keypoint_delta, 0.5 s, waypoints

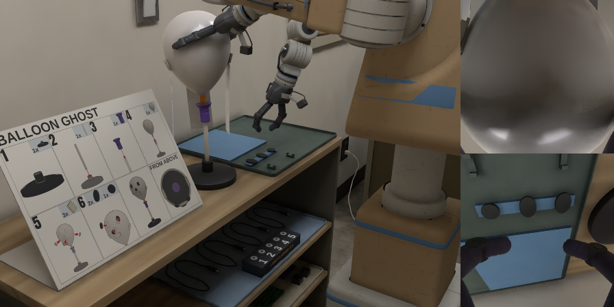R 99 468 1409, -34 94 4, -61 -18 -77, 50, tips 0 -34 132, 0 33 132. L -66 201 1287, -63 51 58, -68 0 -73, 126, tips 0 90 135, 0 -88 137. Base. Camera 560, 0 36 93, 100 0 0

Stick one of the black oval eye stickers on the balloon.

R494527483518491538519516523t500501500i500501500 L499501500501500501501499501t500497502i500504503 B500500500
